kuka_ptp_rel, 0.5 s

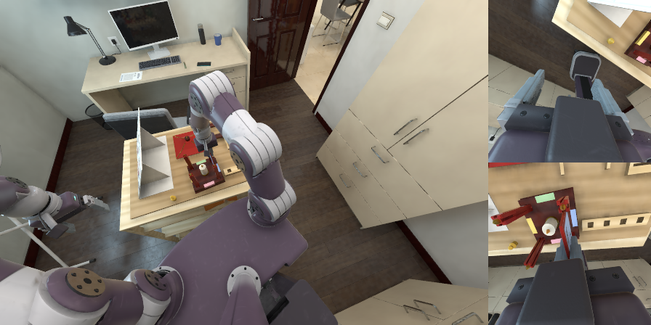R joints -1 31 31 90 -1 28 15, 463 -183 214, 1 0 -100, -23 -97 0, 7. L joints 17 11 15 110 0 44 -17, 392 291 365, 0 0 -100, 0 -100 0, 94. Torso joints 903. Base. Head -38 60. Camera -5 -40 912, 39 -31 -87, -61 -79 0

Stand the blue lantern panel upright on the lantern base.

R: PTP_REL {A1 -0.02, A2 9.41, A3 2.34, A4 -5.38, A5 0.18, A6 -6.05, A7 -0.12}
R: GRIP(0.0)
L: PTP_REL {A1 0.04, A2 -0.09, A3 0.02, A4 0.10, A5 0.01, A6 -0.05, A7 -0.05}
